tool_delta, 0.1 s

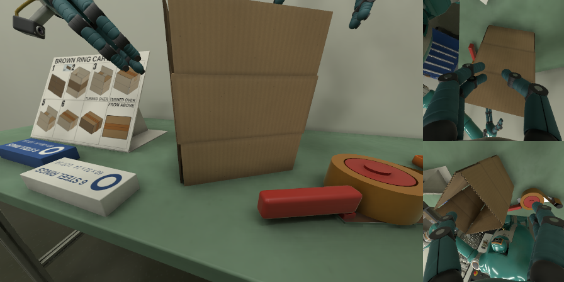R 207 -139 352, -41 90 -13, 86 33 -39, 126, tips 0 -75 146, 12 74 146, -12 74 147. L -133 -35 265, 68 73 -4, -14 18 97, 27, tips 0 23 145, 12 -23 147, -12 -19 147. Base. Head -8 22. Camera 176, 0 37 93, 100 0 0

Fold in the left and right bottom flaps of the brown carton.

R496475503504511470500t500500499i500500500m500500500 L489494487494500503491t500495500i500505500m500506500 B500500500
